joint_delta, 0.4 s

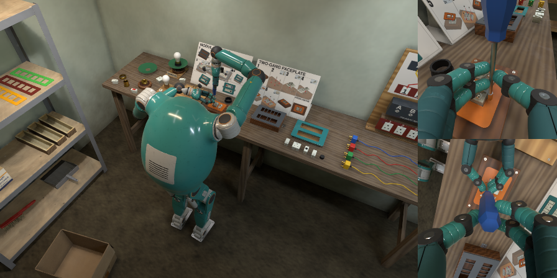R joints 119 31 -76 84 105 -90 53, 456 57 1038, 1 3 -100, 90 44 2, 12, tips 0 -15 145, 12 17 146, -12 12 146. L joints 26 39 -12 119 81 -52 53, 457 73 914, 37 -87 -33, -92 -39 -1, 2, tips 0 15 146, 12 -4 145, -12 -4 145. Torso joints 450. Base. Camera -874 -666 2171, 59 34 -73, 50 -87 0

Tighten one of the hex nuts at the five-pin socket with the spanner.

R509503490501507507504488t500517492i500482493m500489495 L504501503499499501502498t500493497i500502499m500501500 T499 B500500500
